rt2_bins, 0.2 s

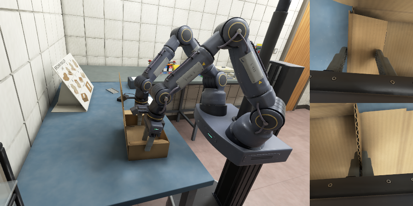R 513 -100 26, 3 0 -100, 3 -100 0, 2. L 512 125 69, 18 0 -98, 2 -100 0, 56. Base. Camera 637 675 516, -23 -88 -42, -97 20 10

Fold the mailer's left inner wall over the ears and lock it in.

0 128 128 128 128 128 128 255 131 128 125 129 118 128 136 128 128 128
